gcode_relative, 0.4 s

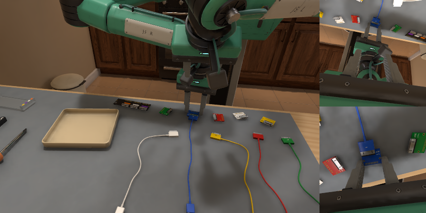R 462 -138 12, 0 -1 -100, -14 -99 1, 34. L 578 -135 191, -60 -1 -80, 2 -100 0, 44. Camera 1006 -147 382, -82 -15 -56, -18 98 0

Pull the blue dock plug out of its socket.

T1 G91 G1 X0.1 Y-0.2 Z12.9 A0.0 B-0.1 C0.3 S0.0
T2 G91 G1 X-5.4 Y0.6 Z-7.8
